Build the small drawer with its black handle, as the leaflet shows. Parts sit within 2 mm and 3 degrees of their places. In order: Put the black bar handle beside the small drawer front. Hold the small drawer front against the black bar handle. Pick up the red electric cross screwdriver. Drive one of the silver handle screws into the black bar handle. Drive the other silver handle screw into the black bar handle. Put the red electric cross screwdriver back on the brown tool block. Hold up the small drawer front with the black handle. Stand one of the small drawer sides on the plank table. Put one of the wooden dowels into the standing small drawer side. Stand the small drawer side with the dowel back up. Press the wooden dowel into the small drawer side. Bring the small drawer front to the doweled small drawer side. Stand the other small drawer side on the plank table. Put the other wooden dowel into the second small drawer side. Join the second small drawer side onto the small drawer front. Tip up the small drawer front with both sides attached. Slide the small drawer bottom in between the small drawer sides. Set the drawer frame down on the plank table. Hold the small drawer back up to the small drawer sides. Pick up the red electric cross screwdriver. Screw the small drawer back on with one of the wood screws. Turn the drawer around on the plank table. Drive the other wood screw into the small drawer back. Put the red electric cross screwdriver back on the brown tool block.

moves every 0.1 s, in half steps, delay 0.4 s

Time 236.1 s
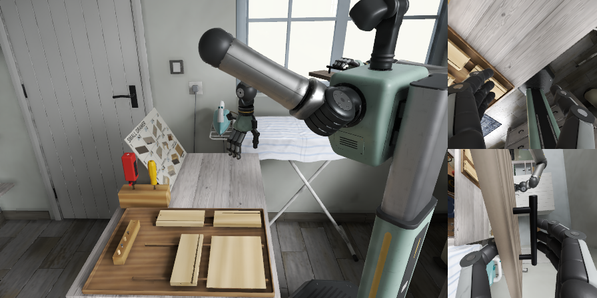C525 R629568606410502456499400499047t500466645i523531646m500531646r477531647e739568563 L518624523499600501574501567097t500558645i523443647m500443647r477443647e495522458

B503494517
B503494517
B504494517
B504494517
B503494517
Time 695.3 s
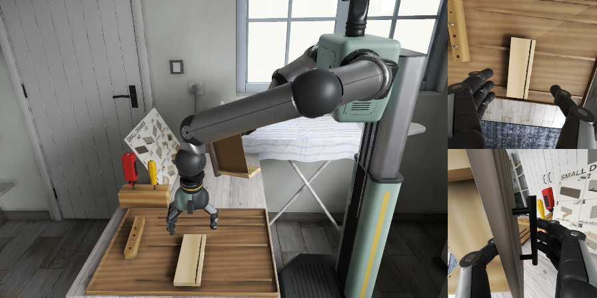C525 R488630547438507422425523562047t500466645i523530646m500531646r477532646e573581654 L472643424495599513600505501098t500559645i523443646m500443647r477443646e542541403

R497502499520478498500m500478493 L502502496
R496500498520478498500 L503496501498500501500
R495502499520480498500
R493502497521480497500
R495502496523482496500
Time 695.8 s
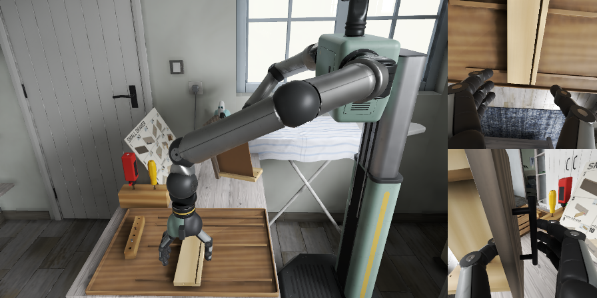C525 R486632547456521413413511547047t500466645i523530646m500531646r477532646e567574654 L470654412498600500600502498098t500559645i523443646m500443647r477443646e537545408

R496502498523484496500
R498502497523484496500 L503498501
R496502498525484494500e456464477
R495502496525486494500
R495500496526486493500
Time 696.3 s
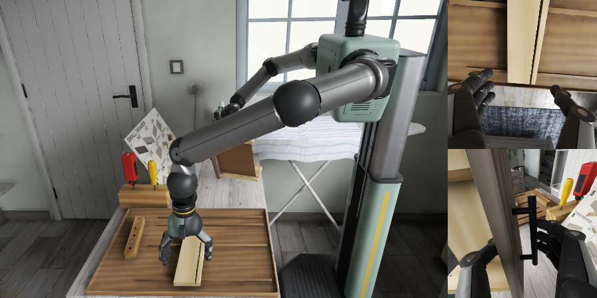C525 R485634546472541413405504532047t500466645i523530646m500531646r477532646e558567651 L470654412498600500600502498098t500559645i523443646m500443647r477443646e537545408

R498502497526488493500
R495500496526490493500
R497502495528492492500
R495502496528494492500
R496502498528494492500
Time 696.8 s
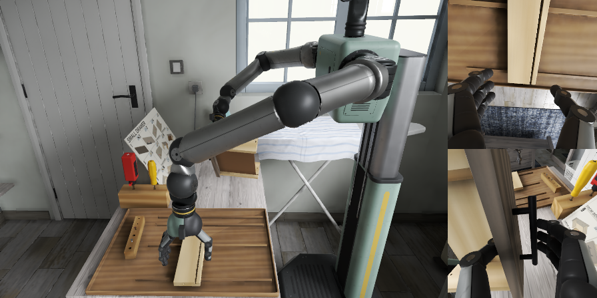C525 R483636545486562423402501519047t500466645i523530646m500531646r477532646e548558645 L470654412497600500600503498098t500559645i523443646m500443647r477443646e538545408

R498502497528494492500e455464445
R498502497528496492500
R497502495528498492500
R497502495528502492500
R497502495530502491500
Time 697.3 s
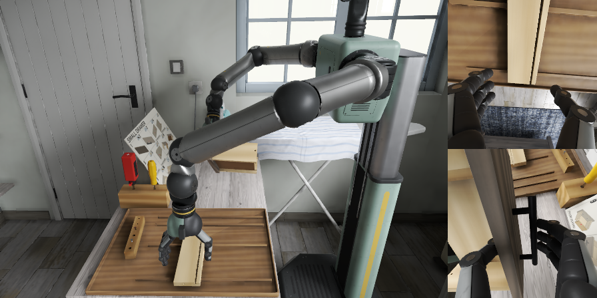C525 R482639544494581442401502513047t500466645i523530646m500531646r477531646e537550633 L470654412497600500600503498098t500559645i523443646m500443647r477443646e538545408

R496502498530502491500
R498502497528504492500
R498502497528506492500
R496502498528508492500
R498504497526508493500e480504421
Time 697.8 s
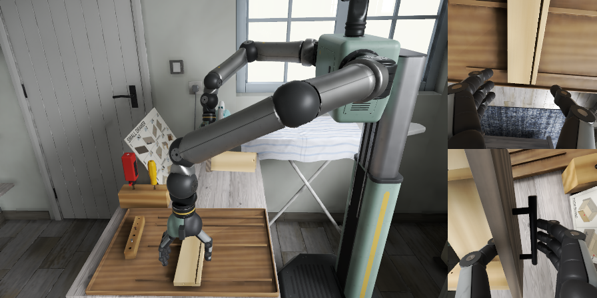C525 R480641543499594466401504514047t500466645i523530646m500531646r477531646e527543617 L470654412497600500600503498098t500559645i523443646m500443647r477443646e538545408

R500508496525506494500
R501514497520506495500
R500524500514504496500
R504536502508502498500
R504542502503502498500r500480495
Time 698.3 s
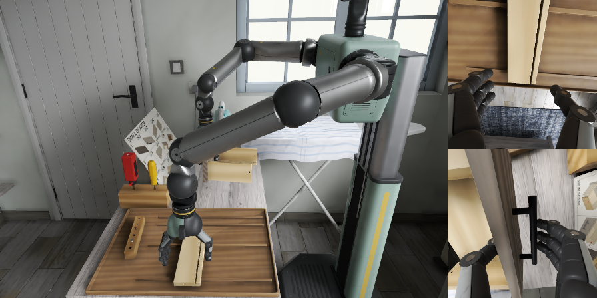C525 R479644542503600492402504521047t500466645i523530646m500531646r477531646e521543597 L470654412497600500600503498098t500559645i523443646m500443647r477443646e538545407

R502544503
R504534502
R504520502
R504508500
hold
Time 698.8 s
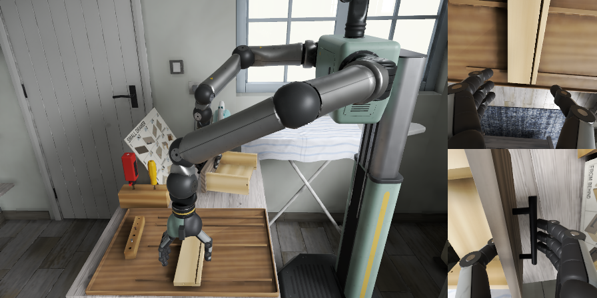C525 R478653541504600502403503525047t500466645i523530646m500531646r477531646e520548589 L470654412497600500600503498098t500559645i523443646m500443647r477443646e538545407

R504494502
hold
hold
hold
hold
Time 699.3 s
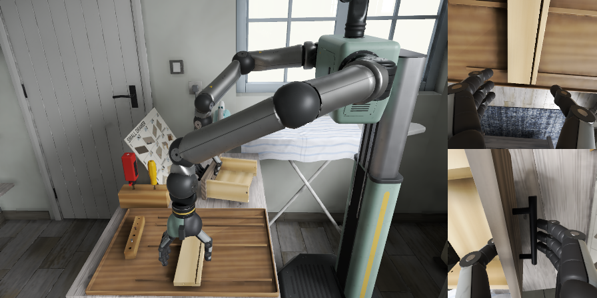C525 R478660541504600502403503525047t500466645i523530646m500531646r477531646e521552588 L470654412497600500600503498098t500559645i523443646m500443647r477443646e538545407

hold
Rt500537486
hold
hold
Rm500479494
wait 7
R505498501
R507504503502500499500
R509510504503500501500
R509512504
R507508503
R504502502
hold
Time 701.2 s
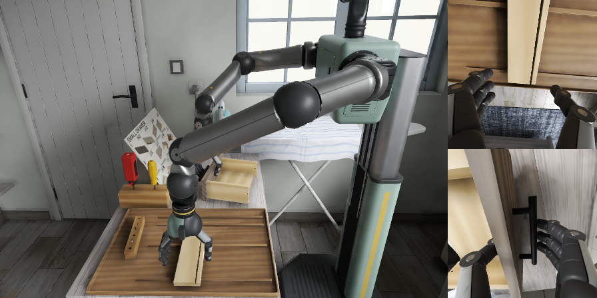C525 R479662541503600504403502525047t500466645i523530646m500531646r477531646e521553587 L470654412497600500600503498098t500559645i523443646m500443647r477443646e538545407

hold
hold
hold
hold
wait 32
Rt500522495i500489498m500488498r500489498
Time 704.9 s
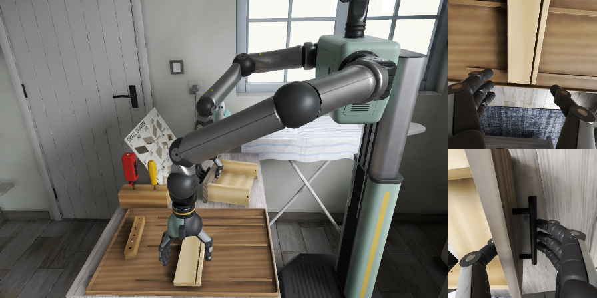C525 R479663541503600504403502525047t500466645i523530646m500531646r477531646e521555587 L470654412497600500600503498098t500559645i523443646m500443647r477443646e538545407

Rt500502500i500499500m500499500r500499500
Rt500499500i500501500m500501500r500501500
hold
Rt500500499i500501500m500501500r500501500
Ri500501500m500501500r500501500
Rt500497500i500504500m500504500r500504500
Rt500492500i500509500m500508500r500509500
Rt500490500i500510500m500510500r500510500
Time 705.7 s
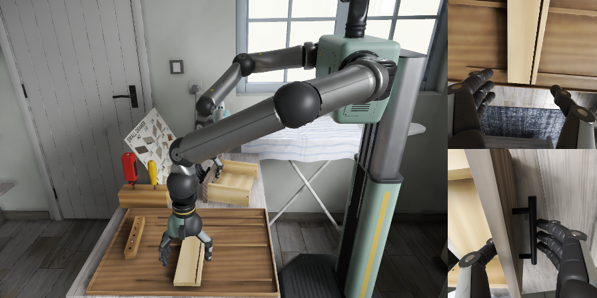C525 R479663541503600504403503525052t500463645i523532646m500533646r477533646e521555587 L470654412497600500600503498098t500559645i523443646m500443647r477443646e538545407

Rt500494500i500508500
hold
hold
Rm500501501
hold
hold
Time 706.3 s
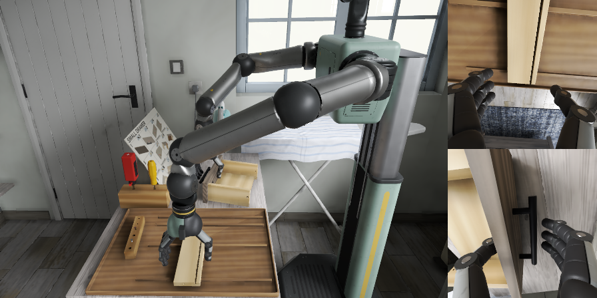C525 R479663541504600503403503525070t500455645i523543646m500543646r477543646e521555587 L470654412497600500600503498098t500559645i523443646m500443647r477443646e538545407

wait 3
R502498503
hold
hold
R504498502
hold
L502510503
L502524503
L502542503
L501554506501500502500
L501554506
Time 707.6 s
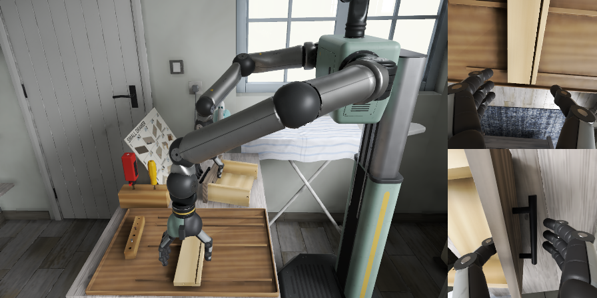C525 R479663542504600503403503525072t500455645i523544646m500544647r477544646e521555587 L470655412497600500600503498098t500559645i523443646m500443647r477443646e537546408

L502546503
L502532503
L502518503
hold
hold
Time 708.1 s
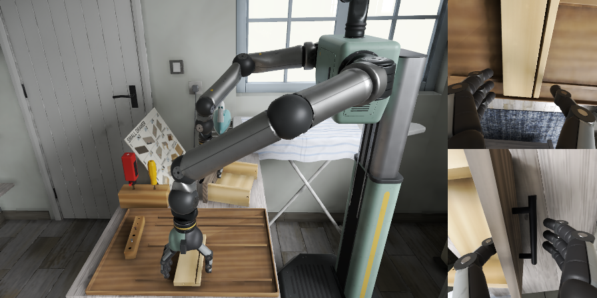C525 R479663542504600503403503525072t500455645i523544646m500544647r477544646e521555587 L469669413497600500600503498098t500559645i523443646m500443647r477443646e535555412

hold
Lt500495500i500504500m500502500r500504500
Lt500493500i500506500m500504500r500506500
Li500506500
L501500502i500506500m500504499r500506500
Lt500496501i500506501m500504500r500506501
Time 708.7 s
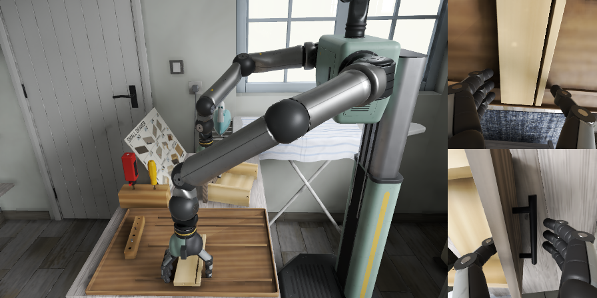C525 R479663542504600503403503525072t500455645i523544646m500544647r477544646e521555587 L469671413497600500600503498098t500559645i523443646m500443647r477443646e534557413

L501500502501500502500i500506500m500505500r500506500
Lt500495500i500505500m500506500r500505500
Lt500494500i500505500m500505500r500505500
Lt500493500i500505500m500505500r500505500
Lt500493500i500505500m500505500r500505500
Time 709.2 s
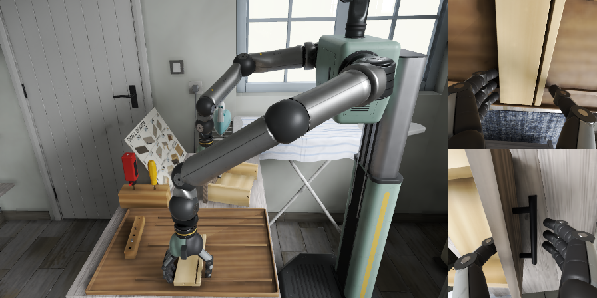C525 R480663542504600503403503525072t500455645i523544646m500544647r477544646e521555587 L469671413498600500600502498090t500556645i523452647m500449646r477452647e534557413

Lt500493500i500505500m500505500r500505500
Lt500493501i500505500m500505500r500505500
Lt500493501i500501500m500505500r500505500
Lt500498501m500505500r500501500
Lm500505500
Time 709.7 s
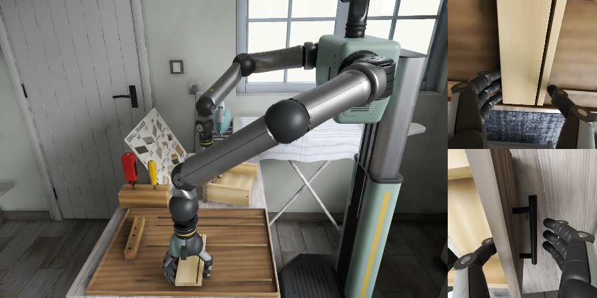C525 R480663542504600503403503525072t500455645i523544646m500544647r477544646e521555587 L469671413498600500600502498079t500552644i523459646m500455646r477459647e534557413

Lm500505500
Lm500505500
Lt500484499i500506499m500506499r500506499
Lt500469496i500514498m500513498r500514498
Lt500456490i500520497m500520497r500520496
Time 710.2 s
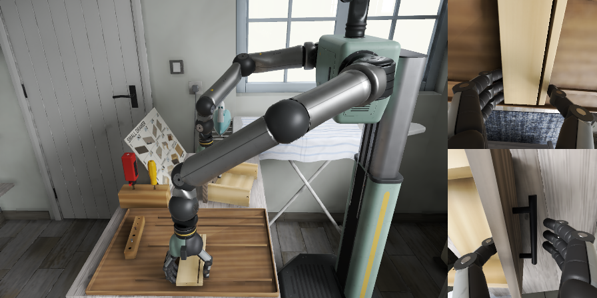C525 R479663542504600503403503525072t500455645i523544646m500544647r477544646e521555587 L469671413498600500600502498073t500551645i523460647m500461646r477461647e534557413

Li500520497r500520496
Lt500458490i500521496m500522496r500522496
Li500522496
hold
hold
R503484501 L502496503498500501500
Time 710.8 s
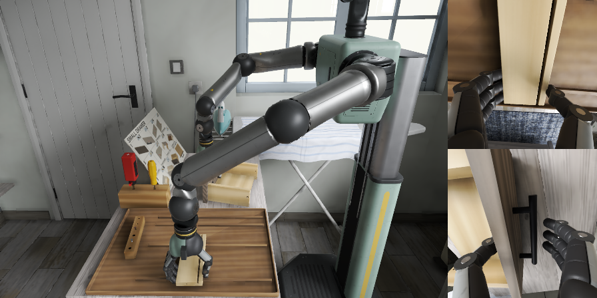C525 R480663542504600503403503525072t500455645i523544646m500544647r477544646e521555587 L470671413498600500600502498068t500548644i523461646m500462646r477462646e534557413

R501466502 L502490503
R502446503 L503482501496500500500
R504432502 L503474501494500501500
R504420502 L504468502494500501500
R503414501500498500500t500502500i500498500m500499500r500498500 L505462501496498500500
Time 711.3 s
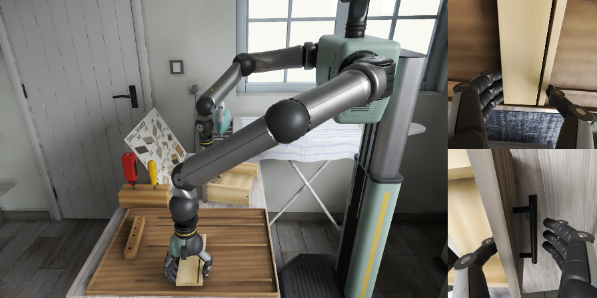C525 R479661541504600504403503525072t500455645i523544646m500544647r477544646e521553588 L469671413498600500600502498068t500548644i523461646m500462646r477462646e534556412

R504418502498494501500t500505500i500494500m500495500r500495500 L504450502
R505432501496488500500t500509500i500491500m500492500r500491500 L504442502
R504456500493478500500t500511500i500489500m500489500r500489500 L502430503e504460495
R507478500491472501500t500501500i500499500m500499500r500499500 L502422503499502498500
R507488500488468503500t500510498i500495499m500495499r500495499 L502414508499504498500
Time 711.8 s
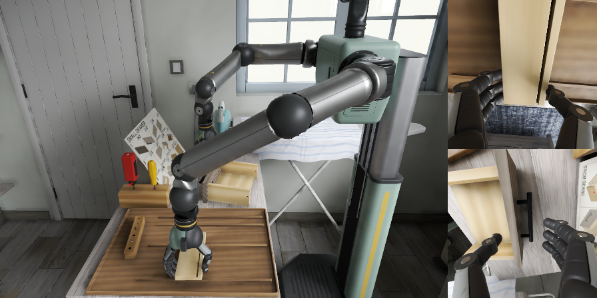C525 R479641541503600503403502524071t500455645i523543646m500544647r477543646e521541593 L470663413497600495600503499068t500548644i523461646m500462646r477462646e536551410

R507492500488466503500t500501500i500499500m500498500r500499500 L505416516500506500500
R506492499488466503500t500504500i500495500m500495500r500495500 L506428529502514499500
R508492498488466503500t500507499m500496499e505492520 L508448540501522497500
R507494500488466503500t500521495i500490499m500489498r500490499e505492516 L507462554501530497500
R507494500488468503500t500501500i500499500m500498500r500499500 L509472562502534499500
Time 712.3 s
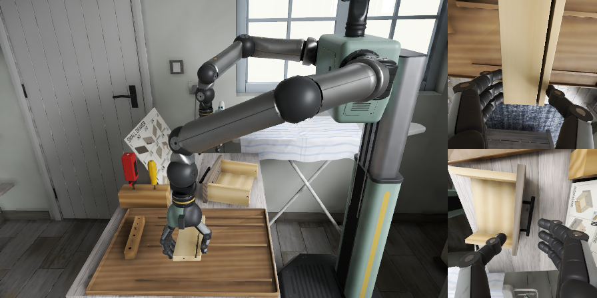C525 R480632541502600495400502499051t500465644i523533646m500535647r477534646e522536601 L470643414497600495600503496068t500548644i523461646m500462646r477462646e539539406

R507492500487468505500m500501501 L509474565502534499500
R507492500487466505500 L511474566502536499500e485480521
R509492499488466507500t500495501 L511474566502536499500e484478524
R508494498487466510500 L510474564501534497500
R506494499487468510500 L510474564501534497500
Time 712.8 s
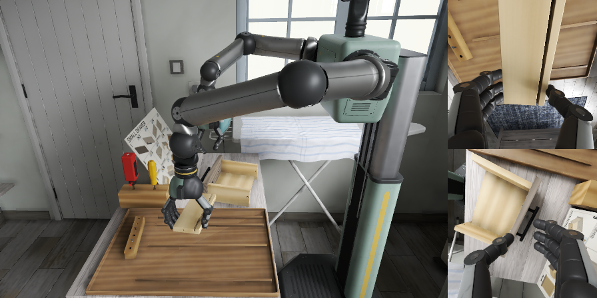C525 R482630540502599485405497468034t500475643i523527646m500527646r477527646e524534607 L471632427497600496596502471068t500548644i523461646m500462646r477462646e539533407

R507494500487468510500 L509474565500536500500
R509494499489466509500 L509476565500536500500
R508492498489466509500e505494513 L510474567502536499500
R506492499487468510500e507494515 L510474564502534499500
R507494500487468510500 L510474564502534499500
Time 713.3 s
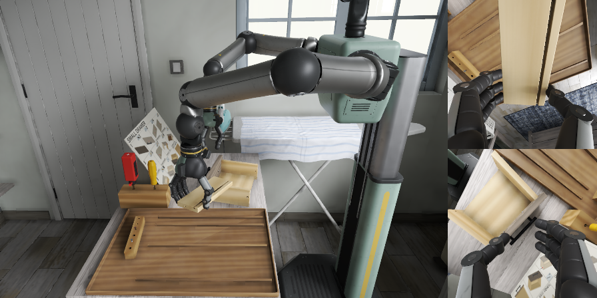C525 R483629539500597474421484440043t500469645i523529646m500530647r477530646e527534614 L474625445497600497581501441068t500548644i523461646m500462646r477462646e536528412

R507494500488470512500 L510476564502536499500
R506492499488470514500 L509474565502536499500e482480539
R508492498488468514500 L510474564500534500500
R509494499489470516500 L510474564500534500500
R508494498487470517500 L510476564500536500500
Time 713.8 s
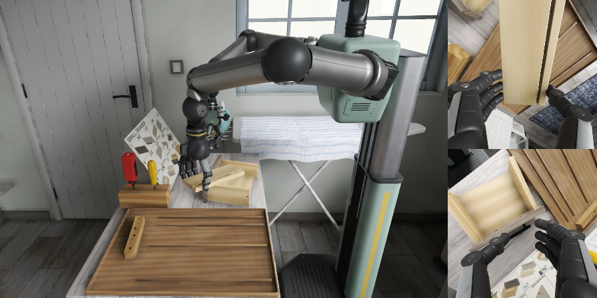C525 R484627538501593464446470421043t500469645i523529646m500530647r477530646e529533619 L476619462496600499556501417068t500548644i523461646m500462646r477462646e532523419

R506494499486470515500 L509476562500536500500
R508494498488470514500 L509474562502534499500
R508492498489470516500e505498509 L508474560502534499500e487480548
R507492496488470519500 L507480550500528500500
R506494499488472519500 L507486535500518500500
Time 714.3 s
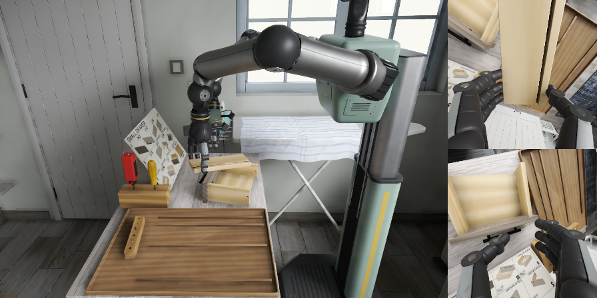C525 R486626537500589453477455414043t500469645i523529646m500530647r477530646e532534625 L478613480495600500524501403068t500548644i523461646m500462646r477462646e528518429

R508494498488472519500 L506490517500510500500
R509494495489472521500
R507494496490474522500
R507494496490474522500
R507494496487472522500
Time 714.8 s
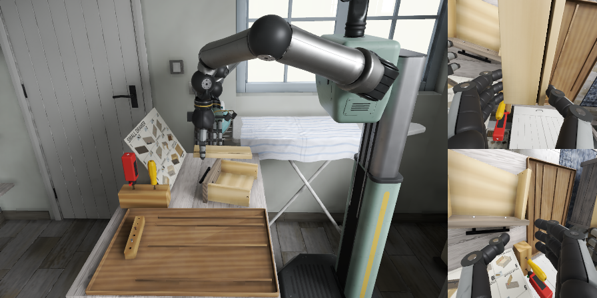C525 R487624536500583444510444418043t500469645i523529646m500530647r477530646e535534630 L479608494495600501499501400068t500548644i523461646m500462646r477462646e527514437

R508492498487474522500
R506492499488474523500e505500509
R505494497489476521500
R503496498494486513500
hold
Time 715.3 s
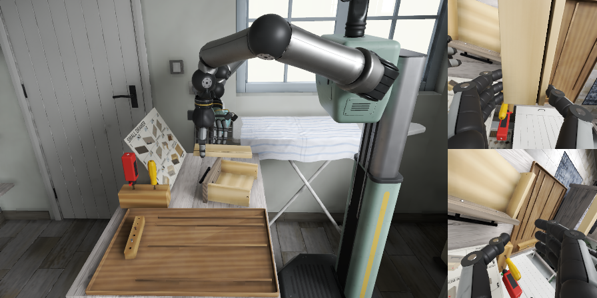C525 R488623535499576435542442431043t500469645i523529646m500530647r477530646e537536634 L479608493495600501499501400068t500548644i523461646m500462646r477462646e527514437

hold
hold
hold
hold
R502498496 L503498498
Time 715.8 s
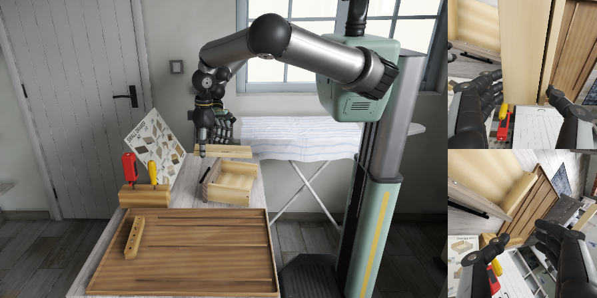C525 R489622534500572431558444441043t500469645i523529646m500530647r477530646e538536635 L479608493495600501499501400068t500548644i523461646m500462646r477462646e526514437

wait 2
L502498499
hold
R504498500498498501500 L503498501499500498500
R506496499495490510500
R506494499492480521500
R507494496489478525500
